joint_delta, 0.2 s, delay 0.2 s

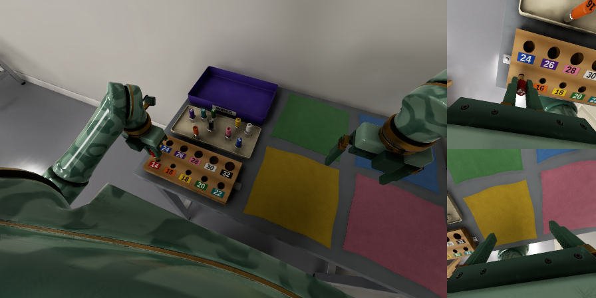R joints 115 40 -122 118 -108 79 -129, 411 -181 182, 0 0 -100, -1 -100 0, 110. L joints -2 33 3 130 148 160 131, 308 337 75, 0 0 -100, 0 -100 0, 17. Torso joints 357. Base. Camera 122 27 578, 48 20 -86, 39 -92 0

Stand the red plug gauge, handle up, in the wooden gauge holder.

L498495500498497496500497 B500500500
